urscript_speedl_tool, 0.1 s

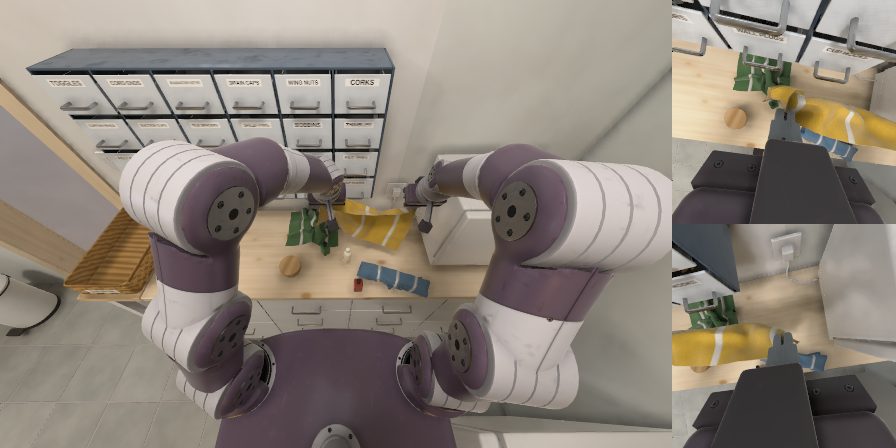R 226 489 463, 0 87 50, 100 0 0, 2. L -24 490 467, 0 87 49, 100 0 0, 2. Base. Head 0 52. Camera 827, 0 78 62, 100 0 0

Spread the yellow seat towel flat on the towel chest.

speedl(in_tool([0.000, 0.000, 0.000, 0.00, 0.00, 0.00]), a=5) # right
rq_move(247) # right
speedl(in_tool([0.000, 0.000, 0.000, 0.00, 0.00, 0.00]), a=5) # left
rq_move(247) # left
set_base([0.000, 0.000, 0.00])
set_head([0.00, 0.00])
